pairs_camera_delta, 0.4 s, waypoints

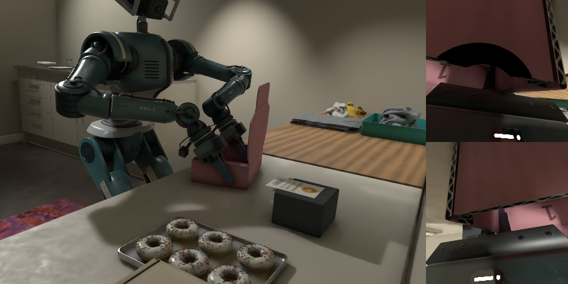R 47 98 966, 57 82 1, 29 -20 94, 9. L 121 51 1188, 57 82 1, 29 -21 93, 9. Base. Camera 1157, 5 -97 -24

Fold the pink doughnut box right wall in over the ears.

R: position x=-2 y=+26 z=+5 rotation rx=-1.5 ry=-0.2 rz=+0.4 grip=-3 | L: position x=+2 y=+4 z=+2 rotation rx=-0.1 ry=-0.2 rz=-1.7 grip=-3 | base forward=+0 left=+0 turn_left=+0.0
